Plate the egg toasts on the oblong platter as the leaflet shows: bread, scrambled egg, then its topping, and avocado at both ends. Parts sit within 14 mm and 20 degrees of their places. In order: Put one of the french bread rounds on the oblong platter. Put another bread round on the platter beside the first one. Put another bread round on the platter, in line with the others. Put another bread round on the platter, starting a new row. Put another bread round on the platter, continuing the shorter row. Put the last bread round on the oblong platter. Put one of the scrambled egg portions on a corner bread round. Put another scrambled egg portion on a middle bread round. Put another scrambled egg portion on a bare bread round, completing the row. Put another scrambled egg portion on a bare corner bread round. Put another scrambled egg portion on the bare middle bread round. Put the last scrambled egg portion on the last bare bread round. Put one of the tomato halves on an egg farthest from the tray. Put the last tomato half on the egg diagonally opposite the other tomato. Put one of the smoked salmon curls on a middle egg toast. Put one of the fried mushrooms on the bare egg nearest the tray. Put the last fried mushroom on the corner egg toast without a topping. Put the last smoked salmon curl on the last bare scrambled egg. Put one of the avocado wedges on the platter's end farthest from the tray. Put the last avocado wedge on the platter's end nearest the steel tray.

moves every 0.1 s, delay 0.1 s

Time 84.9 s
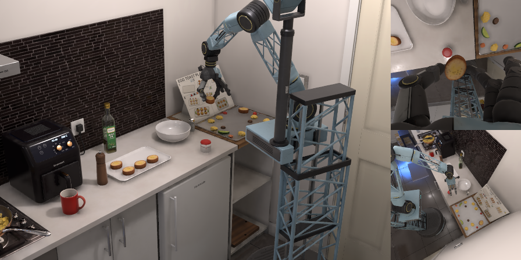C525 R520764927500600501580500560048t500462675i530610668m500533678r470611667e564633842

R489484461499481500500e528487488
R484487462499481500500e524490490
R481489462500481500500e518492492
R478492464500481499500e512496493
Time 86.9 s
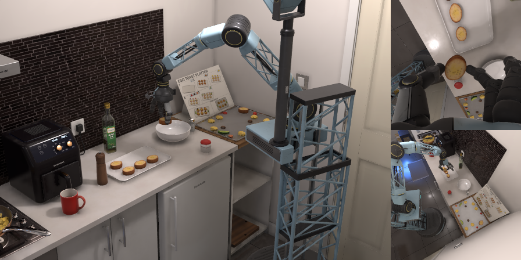C525 R458777881501600500455500589047t500462675i530610668m500533678r470611667e545647832

R466527500500482501500e473525511
R467528500500482501500e474526511
R467528500500481501500e475527512
R468529500500481502500e476528512
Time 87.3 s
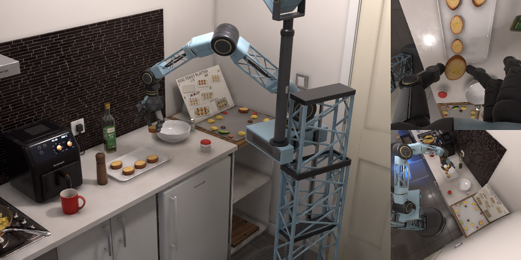C525 R444789881502600500433501574047t500462675i530610668m500533678r470611667e533658836

R468529501500483502500e477529511
R469530500500484501500
R469530499500486501500
R470532499500487501500
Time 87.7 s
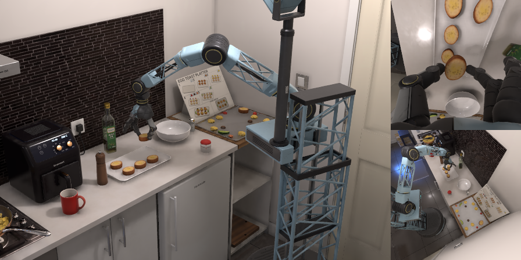C525 R430801880501600500416501555047t500462675i530610668m500533678r470611667e523671841

R471532500500489501500
R473531500500491501500
R475530500500492501500
R478528499500494502500
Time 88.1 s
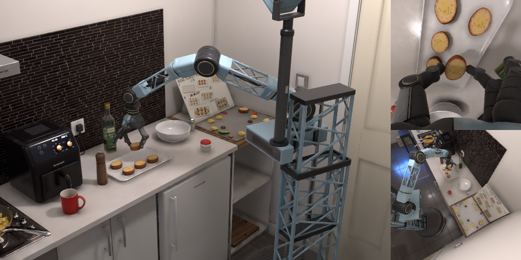C525 R418815880502600500409501541047t500462675i530610668m500533678r470611667e514687845

R482526499500496502500
R486522500500497501500
R489519500
R493516500
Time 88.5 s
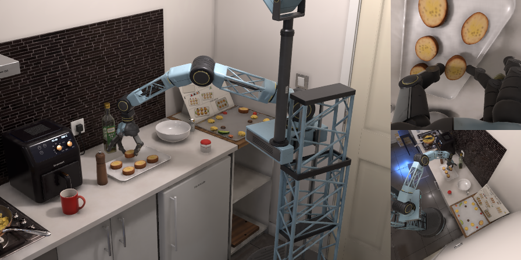C525 R411825879501600500406501535047t500462675i530610668m500533678r470611667e508700848

R496512500
R499508500
hold
hold
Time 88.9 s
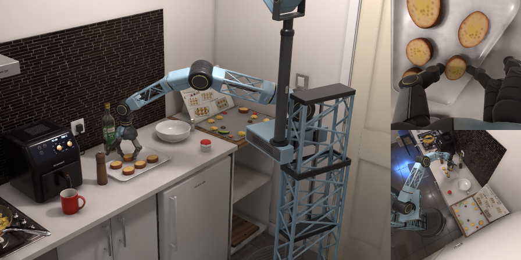C525 R410830879501600500406501535047t500462675i530610668m500533678r470611667e506705849

hold
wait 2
Rt500503500m500496499
R499501500
R498504501
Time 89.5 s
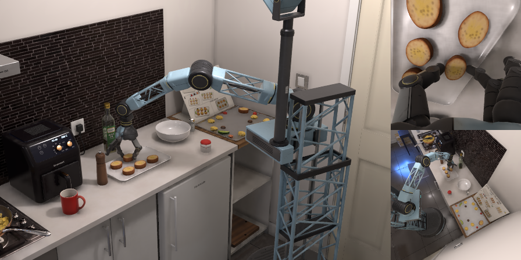C525 R410830879500600500406500535047t500463675i530610668m500533678r470611667e507705849

R499506501
R500505501
R500504500
R500503500
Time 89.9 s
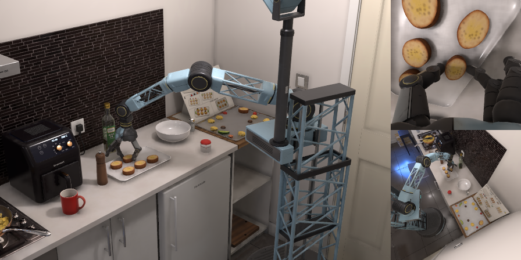C525 R409832879500600500406500535047t500463676i530610668m500533678r470611667e506707849

R500502500
R500500500
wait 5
R501499500
Rt500501500m500499500
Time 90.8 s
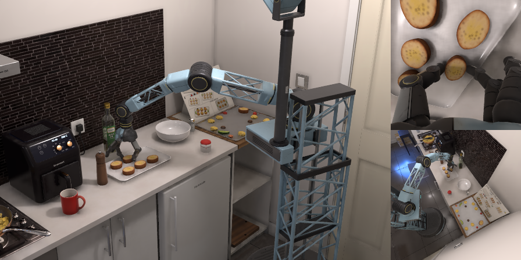C525 R409833879500600500406500535046t500463676i530610668m500533678r470611667e506708849

Rt500499500m500501500
hold
Rt500499500m500501500
Rt500498500m500501500
Rt500496500m500503500
Rt500493500i500504497m500506500r500504497
Rt500495500i500509494m500506500r500509494
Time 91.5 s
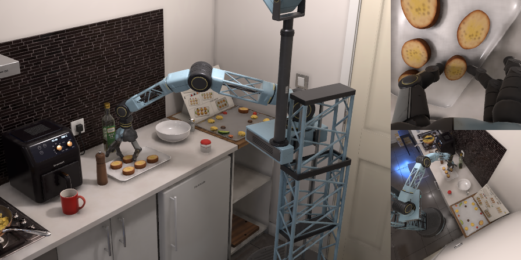C525 R409832879500600500406500535052t500460676i530610668m500536678r470611667e506707849

Rt500497500i500510493r500511492
R500499501t500499500i500509493r500509493
R501492501t500497500i500506495m500504500
R503484501t500496500m500505500r500503497
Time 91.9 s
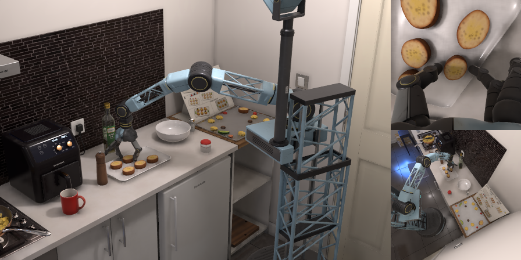C525 R409832880500600500406500535061t500457676i530621660m500540678r470622659e506707849

R510474503i500503498m500504500r500502498
R518469505500499500500
R530468510500498500500
R540471513500496500500
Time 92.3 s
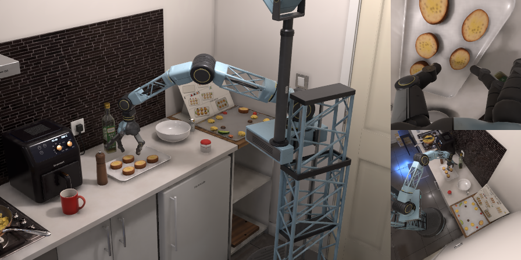C525 R414822881500600500406500534068t500453676i530625657m500544678r470624657e509698849

R548475516499495500500
R551480518499493500500
R552484520499491499500e526459512
R552486521498489499500e526464514
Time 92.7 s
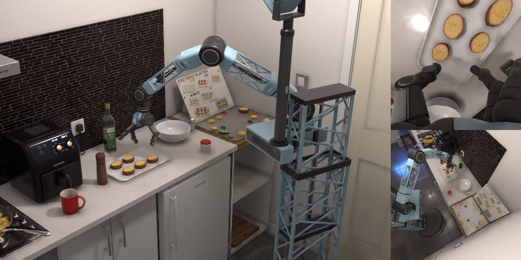C525 R434812888498600499403498526068t500453676i530625657m500545678r470624657e520676852

R552488522498488499500
R552489524498486499500
R552490525498485499500
R550491526498485499500
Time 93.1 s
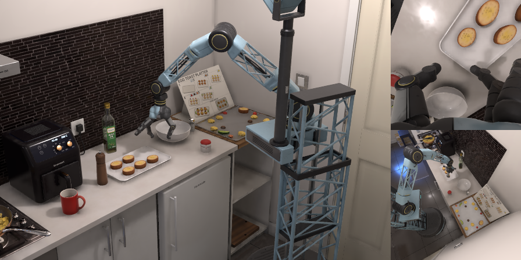C525 R455807897498600496400499507068t500453676i530625657m500545678r470624657e531661859

R549492528498485498500
R548492530497484498500
R547493533497484498500e524485526
R546494536497484499500e522488525
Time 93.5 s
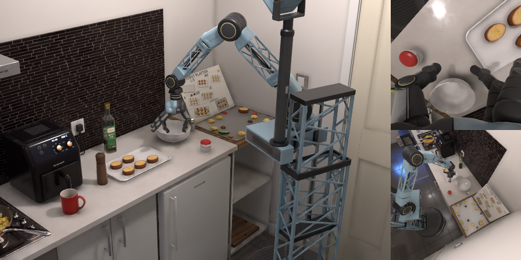C525 R476804908500600493401499484068t500453676i530625657m500545678r470624657e543652871

R544495537498485498500e521491526
R542495540498485498500e521494528
R539496542498485498500e518497528
R537497544498484498500e516500528
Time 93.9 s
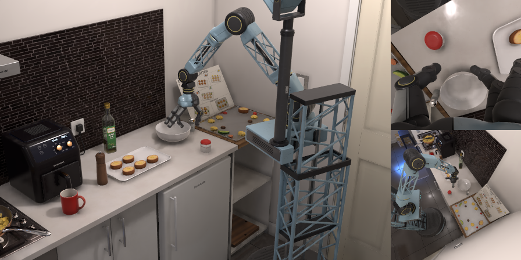C525 R494801924504599490408500462068t500453676i530625657m500545678r470624657e553648882

R534498545498484498500e514502528
R533499547498485498500e513504528
R532499548498485498500e512506527
R531500549499484498500
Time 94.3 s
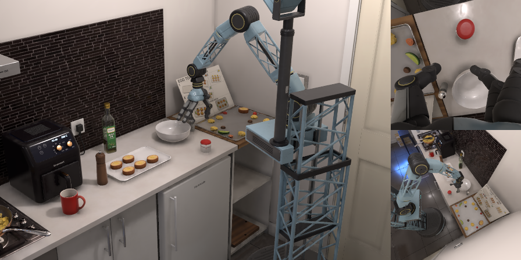C525 R508800943508599488419500442068t500453676i530625657m500545678r470624657e560648893

R530500549499484498500
R528501549499485498500
R528502549499485498500
R529503549499485498500
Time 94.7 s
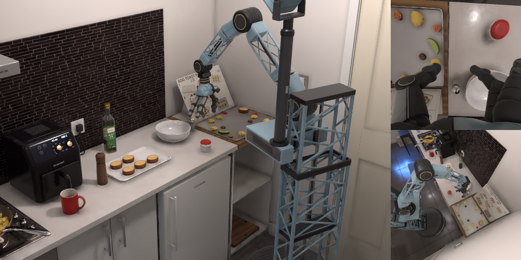C525 R520801963513598488434500425068t500453676i530625657m500545678r470624657e565652905

R529503549499484498500e508514525
R529504548499484497500
R529504548500484497500
R530505548500485498500
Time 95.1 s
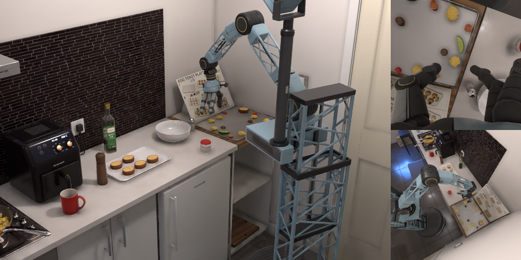C525 R532802983518598490454499411068t500453676i530625657m500545678r470624657e569658917

R532506547500485498500
R532507546500484498500
R531508546501484497500
R532508545501485497500e508517520
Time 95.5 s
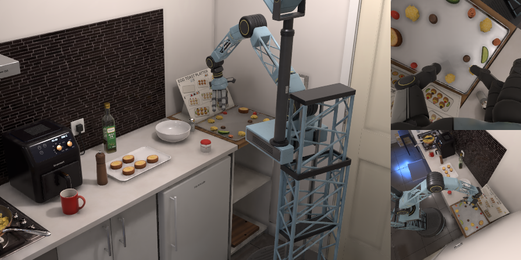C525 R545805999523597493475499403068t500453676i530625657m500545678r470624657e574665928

R533510545501485498500e509518520
R533511545501485498500
R533512544501486498500
R532513544501488498500
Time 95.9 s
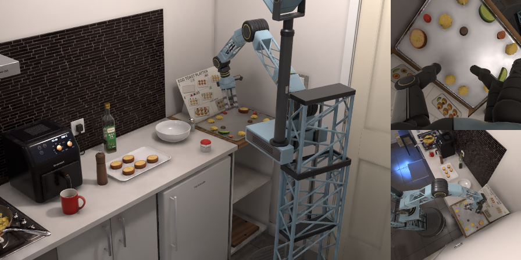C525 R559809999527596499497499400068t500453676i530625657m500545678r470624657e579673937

R532515544501490498500
R531517543501491498500
R529518539501493499500
R525518534501495500500
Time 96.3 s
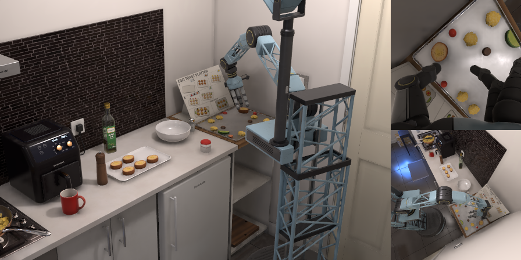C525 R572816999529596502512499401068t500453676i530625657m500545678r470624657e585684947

R520519528502496500500
R515519522
R508516514
R504513507
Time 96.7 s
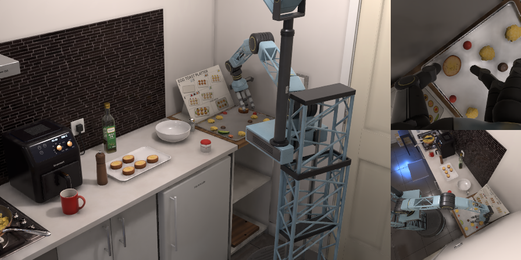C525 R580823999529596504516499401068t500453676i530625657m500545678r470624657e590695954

R501508502
hold
R500499500
hold
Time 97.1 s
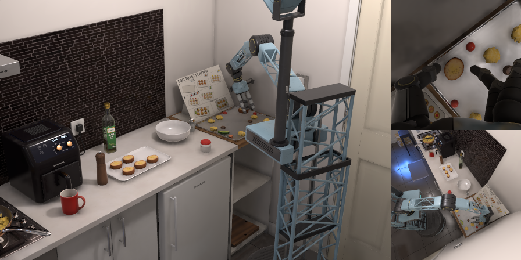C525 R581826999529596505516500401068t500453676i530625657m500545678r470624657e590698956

hold
hold
R499501501
R497501502500502500500
R496502502500503500500
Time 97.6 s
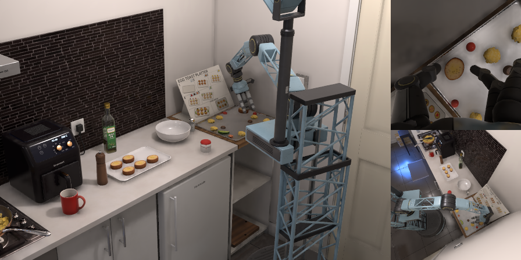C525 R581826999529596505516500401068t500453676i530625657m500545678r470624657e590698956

R496503503500504500500
R497504502
R498505502500502500500
R499505500
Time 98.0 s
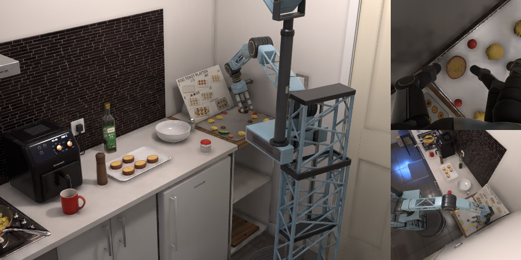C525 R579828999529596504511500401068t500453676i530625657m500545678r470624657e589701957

R500506500
R500505500
R500506500
R500506500
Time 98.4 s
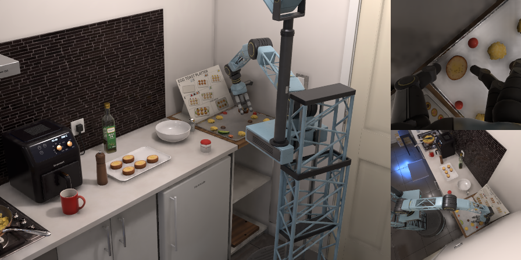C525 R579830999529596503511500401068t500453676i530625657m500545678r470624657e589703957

R500506500
R500505500
R500504500
hold
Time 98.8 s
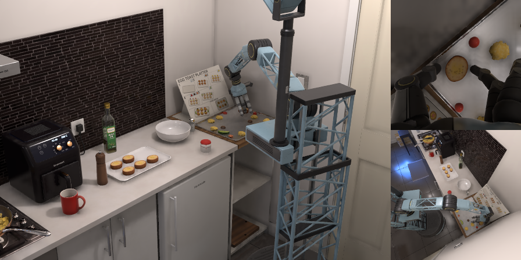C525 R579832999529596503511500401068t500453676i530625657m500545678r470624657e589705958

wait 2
Rt500502500m500498500
Rt500505500m500495500
hold
Rt500505500m500495500
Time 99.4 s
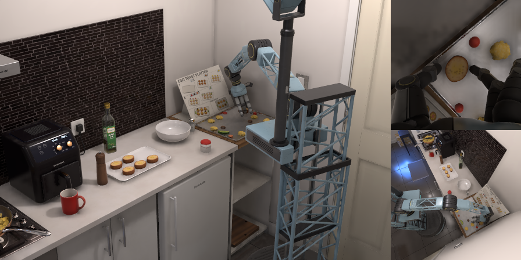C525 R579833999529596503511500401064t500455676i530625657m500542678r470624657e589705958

Rt500505500m500495500
Rt500505500m500495500
Rt500505500m500495500
Rt500505500m500495500
Rt500501500m500499500
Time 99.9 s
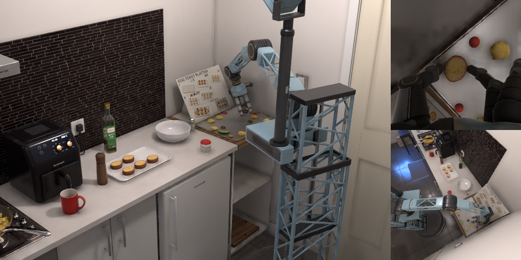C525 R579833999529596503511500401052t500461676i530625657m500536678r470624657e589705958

Rt500502499i500498501m500495499r500498502
Ri500496504r500494505
Rt500503499i500494505r500493506
Ri500492506r500492506
Rr500492506
Rt500503500i500494504
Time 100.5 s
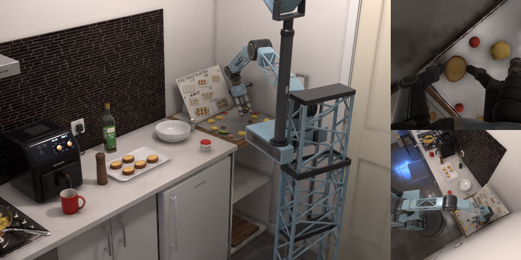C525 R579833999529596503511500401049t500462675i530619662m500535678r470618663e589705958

R500499500i500495503r500495503
R500492499
R499483496
R496473490e496476491
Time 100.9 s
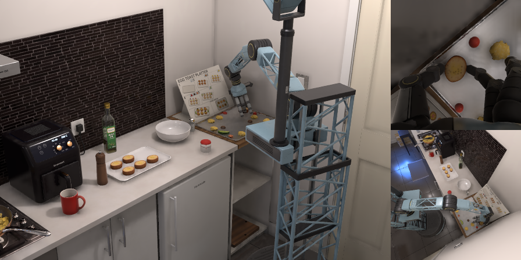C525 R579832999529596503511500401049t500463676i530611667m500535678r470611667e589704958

R493468483500501500500e493469486
R487465473500503500500
R483465463499505500500
R480468456499508500500
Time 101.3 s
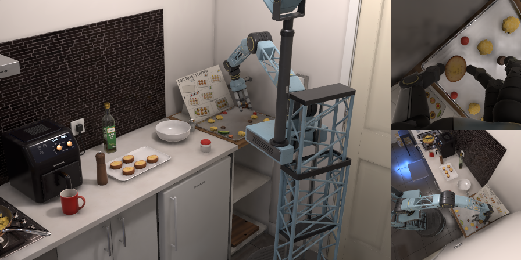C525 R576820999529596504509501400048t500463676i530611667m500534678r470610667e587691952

R478472453499510500500
R477476452499512499500
R476478451499513499500
R474481451498516500500i500500501m500495499
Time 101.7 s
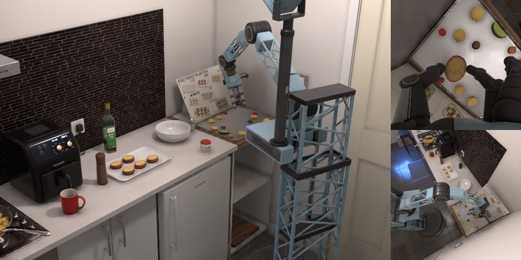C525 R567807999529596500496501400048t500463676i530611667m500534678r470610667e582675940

R473483451498517500500
R472485451498518500500
R471485451499519500500e485481475
R470487451499519500500e485483475
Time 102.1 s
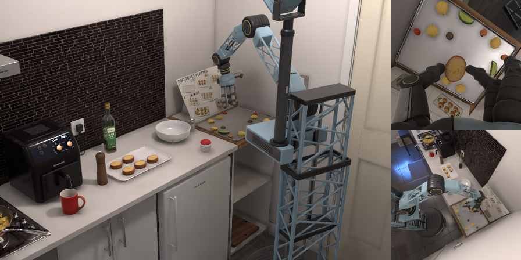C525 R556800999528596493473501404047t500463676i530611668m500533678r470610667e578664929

R469489452499519500500e487485476
R468490453499518500500e489487478
R467491453499518500500e489488478
R465493453498518501500t500503500r500500501e488490479
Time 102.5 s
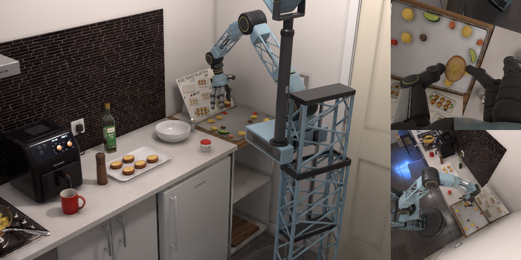C525 R544795988525596486448501414047t500463676i530611668m500533678r470610667e572657919

R464495454498519501500e488492480
R463496456499519500500
R462497457499518500500
R460499457499518501500
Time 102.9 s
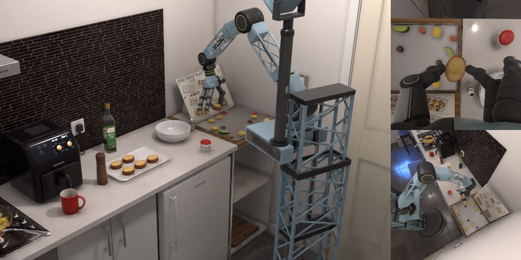C525 R529792969521596479427501431046t500463676i530611668m500533678r470611668e567653909

R459500459499518501500
R459501460499518501500
R458502461499518500500
R457504462499518500500e482502483
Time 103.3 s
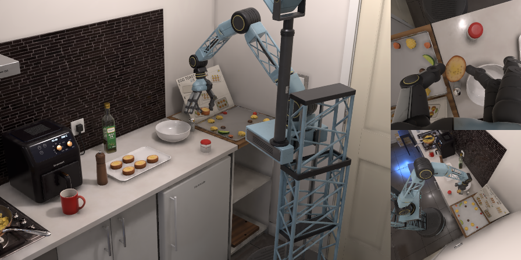C525 R512792951514596474412500453046t500464676i530611668m500533678r470610668e562652903

R456505463500518501500e482503482
R456507464500518501500e483505484
R455508465500518501500e482507486
R454510467499518501500e480509486
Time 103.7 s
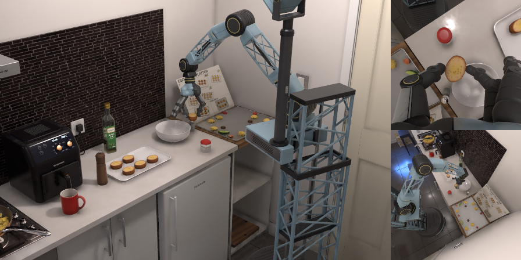C525 R494794935507596472403501477046t500464676i530611668m500533678r470610668e554654895

R453512468499518501500
R453514469500518501500
R453514471500518501500
R453516472500518502500
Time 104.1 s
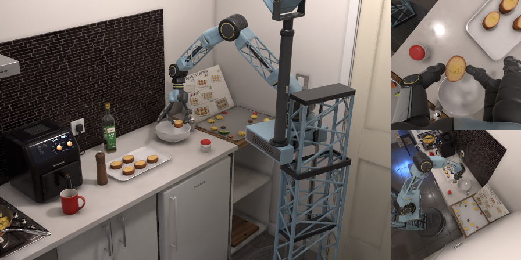C525 R474799922500595470400501504046t500464676i530611668m500533678r470610668e545658889

R453518473500517502500
R452520474500516501500e475520483
R452522475500515501500
R453524475500513501500
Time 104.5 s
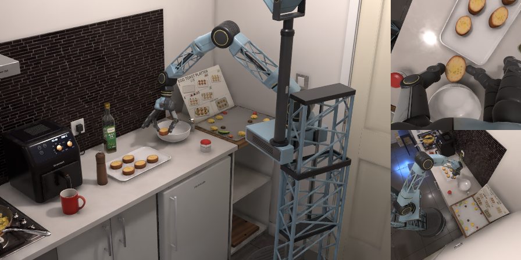C525 R454807911492595471404501529046t500464676i530611668m500533678r470610668e535666884

R455526477501511501500
R458526480501509502500
R463527482500507502500
R471526487500505501500
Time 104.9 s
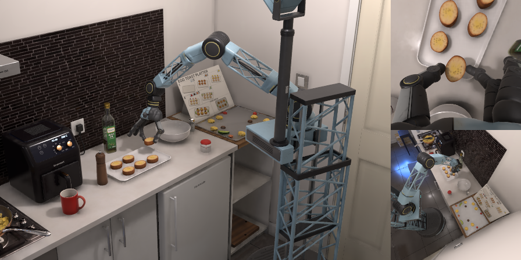C525 R435817901488596473410501544046t500464676i530611668m500533678r470610668e524678878

R479524491e485525493
R487520495
R494516498
R499509500
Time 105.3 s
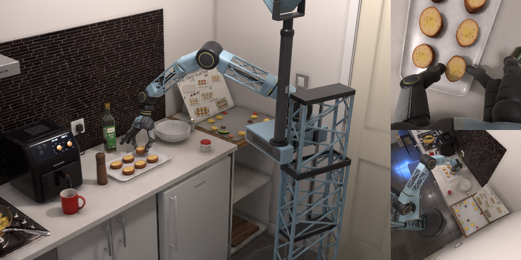C525 R425827896487596474412501548046t500464676i530611668m500533678r470610668e517689875

hold
R500499500
R500499501500500501500
hold
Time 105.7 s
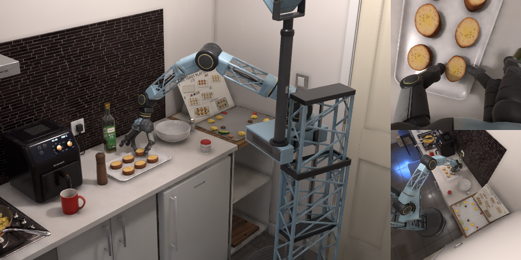C525 R425830896486596474412501548046t500464676i530611668m500533678r470610668e516691876

hold
hold
R500501499
R500503499
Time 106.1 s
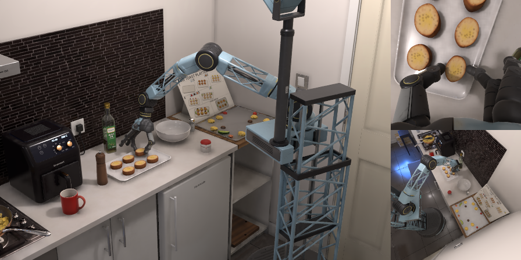C525 R425830896486595474412500548046t500464676i530611668m500533678r470610668e516691876

R500504499
R499504500
R500504500t500503499m500496500r500500499
R500504500
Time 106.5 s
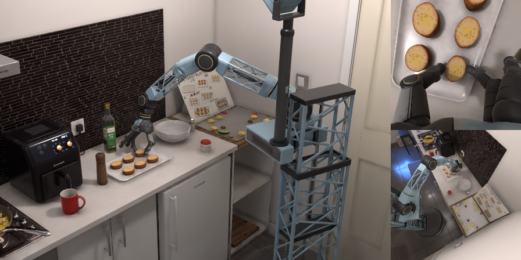C525 R424831896486595474412500548046t500464676i530611668m500533678r470610668e516692876

R501503500
R500502501
R500500500
hold
hold
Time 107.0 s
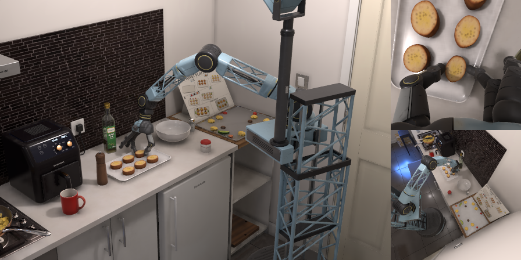C525 R424832896486595474412500548045t500464675i530611668m500533678r470610667e516693876

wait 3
R501499501m500497499
Rt500501500m500499500
Rt500499500m500501500
hold
Rt500498500m500501500
